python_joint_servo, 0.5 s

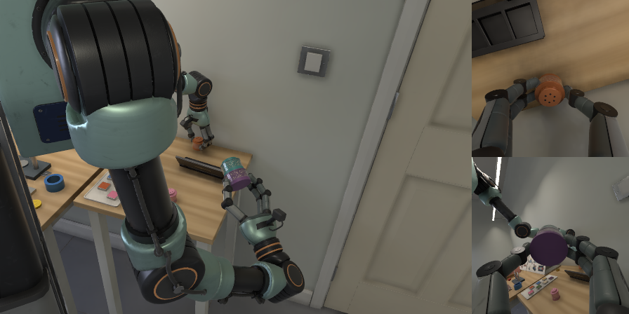R joints 2 -2 54 111 -102 -15, 364 -10 239, 2 91 42, 96 10 -26, 47, tips 0 -36 145, 12 28 146, -12 28 146. L joints 15 24 56 21 -70 -80, 468 468 32, 4 6 -100, -39 92 4, 35, tips 0 26 145, 12 -25 146, -12 -26 146. Torso joints 871. Base. Camera 4 -591 804, 41 70 -58, 88 -46 7
right.servo_j([0.033, -0.029, 0.950, 1.930, -1.773, -0.270])
right.gripper.move(0.047)
right.move_thumb(0.000, -0.036, 0.145)
right.move_index(0.012, 0.028, 0.146)
right.move_middle(-0.012, 0.028, 0.146)
left.servo_j([0.254, 0.423, 0.971, 0.374, -1.216, -1.394])
left.gripper.move(0.035)
left.move_thumb(0.000, 0.026, 0.145)
left.move_index(0.012, -0.025, 0.146)
left.move_middle(-0.012, -0.026, 0.146)
torso.move(0.871)
base.move(0.000, 0.000, 0.000)

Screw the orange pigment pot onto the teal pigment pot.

right.servo_j([0.030, -0.027, 0.961, 1.926, -1.775, -0.767])
right.gripper.move(0.032)
right.move_thumb(0.000, -0.003, 0.134)
right.move_index(0.012, 0.002, 0.138)
right.move_middle(-0.012, 0.001, 0.137)
left.servo_j([0.117, 0.446, 1.329, 0.643, -1.403, -0.514])
left.gripper.move(0.020)
left.move_thumb(0.000, -0.004, 0.132)
left.move_index(0.012, 0.000, 0.137)
left.move_middle(-0.012, 0.000, 0.138)
